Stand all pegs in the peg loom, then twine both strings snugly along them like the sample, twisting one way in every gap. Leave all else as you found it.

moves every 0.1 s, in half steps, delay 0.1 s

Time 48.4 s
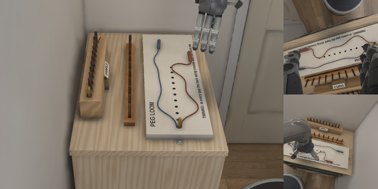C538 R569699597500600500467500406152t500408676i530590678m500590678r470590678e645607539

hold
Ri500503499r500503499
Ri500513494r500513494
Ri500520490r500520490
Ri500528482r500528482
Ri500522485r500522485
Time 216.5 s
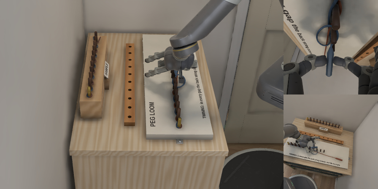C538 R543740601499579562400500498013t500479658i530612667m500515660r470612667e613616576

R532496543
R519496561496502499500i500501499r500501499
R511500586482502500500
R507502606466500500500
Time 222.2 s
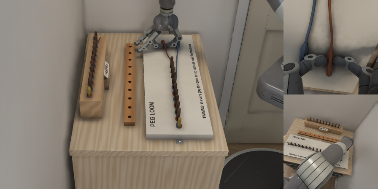C538 R533757667500600500401500485013t500479658i530621660m500516660r470624658e604633625

R501486498i500497502m500497499r500492506
R502472489502500501500i500499501r500492506
R508462475504500501500r500492506
R522456456513506500500i500496503m500497499r500493505
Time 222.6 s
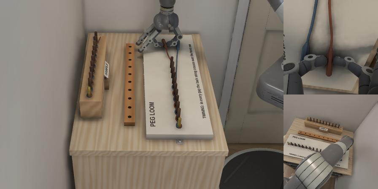C538 R533753665500600501401500485013t500479658i530617664m500515660r470614665e606629622

R537454442524512502500i500498501
R547452430531514503500
R552454424534514503500t500503499i500499501r500498501
R549462415534512500500i500496503
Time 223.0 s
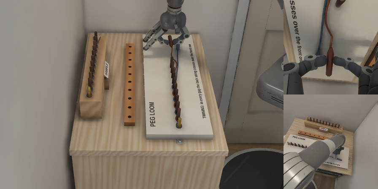C538 R542743653498598519400499493013t500479658i530614665m500515660r470609669e617616602

R544470406535510499500
R539476396535506499500i500500499
R534482387535502499500i500501499
R528488387534500497500i500499500
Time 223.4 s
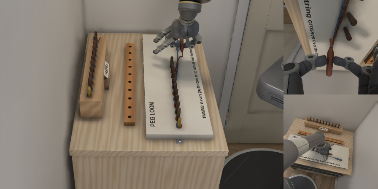C538 R550737635499591541400499499012t500480658i530610668m500515660r470608670e625611589

R519492392531500498500i500496502m500496498
R498502401523500498500
R476516411513500498500
R466522432
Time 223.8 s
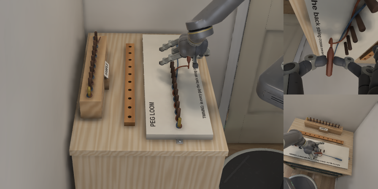C538 R554735612498580560400499498012t500480658i530608669m500515660r470608670e625611578

R469520453501500498500
R482512474
R492504491
hold
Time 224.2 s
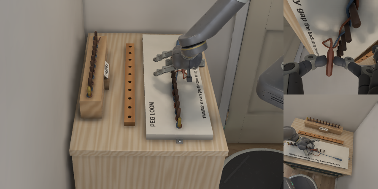C538 R547739600500578562400500499012t500480658i530608669m500515660r470608670e616615573

hold
hold
hold
R482502500
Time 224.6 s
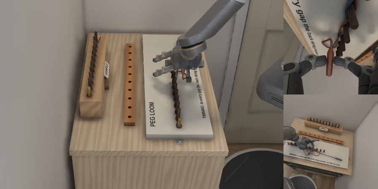C538 R547739600499579562400500499012t500480658i530608669m500515660r470608670e616615573

R460504500
R445504500t500501500i500501500m500497499r500501499
R445504503i500502499r500502499
R459504517i500502499r500503498
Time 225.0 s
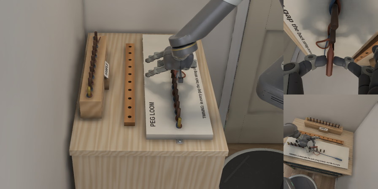C538 R538740600500579562400501499012t500479658i530608669m500515660r470608669e611618572

R474502533i500502499
R495500540i500502499r500502499
R513500540i500502499
R536500526
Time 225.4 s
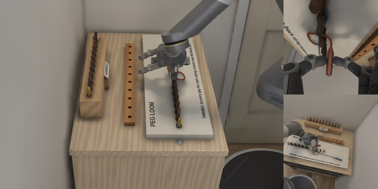C538 R534740607500579562400501499013t500479658i530611668m500515660r470611667e607620574

R551498512
R553496511
R544498522i500501499r500501499
R532498543
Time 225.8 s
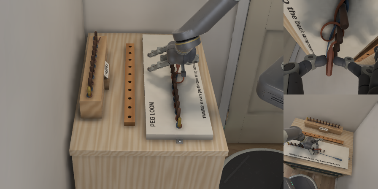C538 R545740612499579562400500498013t500479658i530612667m500515660r470612667e615615576

R520496559496500499500
R511498570482502500500
R509502576469502500500
R504504575462500499500
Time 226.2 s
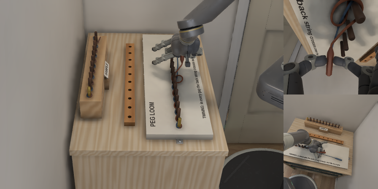C538 R548740624500584554400500499013t500479658i530613666m500515660r470613666e618613581

R503508571459500499500e511498546
R503508571459502502500e500504543
R514514573459514505500e496508554
R532522577461528503500
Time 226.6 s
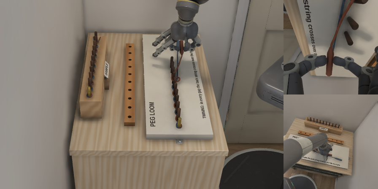C538 R550742641501597523400500503013t500479658i530613666m500515660r470613666e620613595

R550530571468540504500
R556532561475548505500
R552534550482542506500
R538538545488530505500
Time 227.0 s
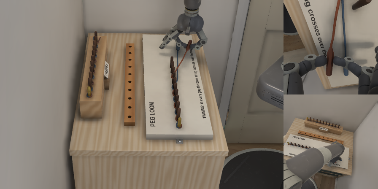C538 R561749655501600503406500534013t500479658i530613666m500515660r470613666e620616607

R523538535
R505532528
R485522521500492500500
R467512520500482500500
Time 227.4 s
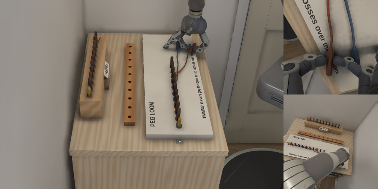C538 R563756661500600500408500539013t500479658i530613666m500515660r470613666e617619613

R456506518500474500500
R449504517500472497500
R444504513500472497500
R446504511500472497500
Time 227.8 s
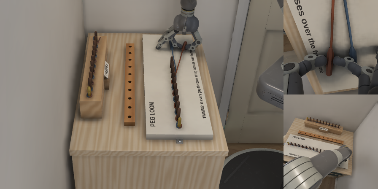C538 R554756665499600500402499522012t500479658i530614666m500515660r470613666e613623617

R463504513500480497500
R481504513500490497500
R495504509
R499502504500498497500
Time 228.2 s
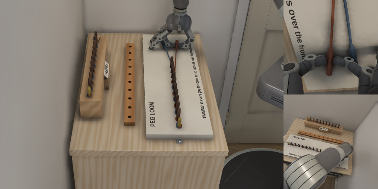C538 R547757667498600500401498510012t500479658i530614666m500515660r470613666e609626620

hold
R500502503
Rm500498499
R500502500t500501500m500499500
R500502497t500499500m500501500r500500501
